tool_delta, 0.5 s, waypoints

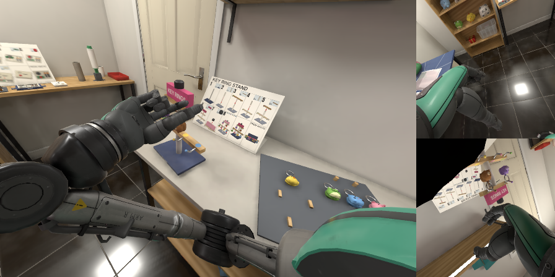R -25 108 256, 81 -33 49, -38 36 86, 58, tips 15 10 124, 24 83 125, 7 84 125, -10 40 66, -21 40 59. L -475 102 -198, 9 98 18, 91 -1 -42, 96, tips 15 12 123, 21 -106 124, 4 -106 125, -13 -107 122, -28 -104 102. Base. Head -31 23. Camera 1220, 7 56 83, 99 -12 0

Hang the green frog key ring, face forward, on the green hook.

R543439680513533451499t500500500r500500500l499500500 L500500500 B500500500
